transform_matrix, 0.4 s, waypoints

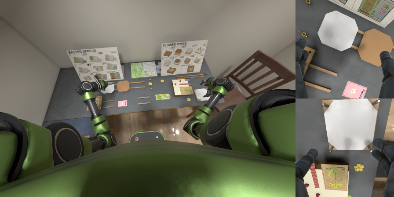R 474 -532 91, 7 -4 -100, -99 -8 -6, 99, tips 0 -58 146, 12 57 147, -12 57 147. L 558 308 132, 47 9 -88, 33 -94 8, 126, tips 0 75 145, 12 -74 147, -12 -74 147. Base. Camera 93 -7 851, 41 -3 -91, -9 -100 0
right matrix: 0.078 -0.995 0.066 0.474 -0.996 -0.080 -0.040 -0.532 0.045 -0.063 -0.997 0.091; gripper: 0.099; thumb: 0.000 -0.058 0.146; index: 0.012 0.057 0.147; middle: -0.012 0.057 0.147
left matrix: 0.819 0.331 0.468 0.558 0.328 -0.940 0.091 0.308 0.471 0.079 -0.879 0.132; gripper: 0.126; thumb: 0.000 0.075 0.145; index: 0.012 -0.074 0.147; middle: -0.012 -0.074 0.147
base: 0.000 0.000 0.000

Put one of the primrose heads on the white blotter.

right matrix: 0.263 -0.913 0.311 0.504 -0.940 -0.315 -0.129 -0.424 0.216 -0.259 -0.942 0.121; gripper: 0.063; thumb: 0.000 -0.039 0.138; index: 0.012 0.038 0.139; middle: -0.012 0.039 0.140
left matrix: 0.819 0.331 0.469 0.558 0.328 -0.940 0.090 0.309 0.470 0.080 -0.879 0.132
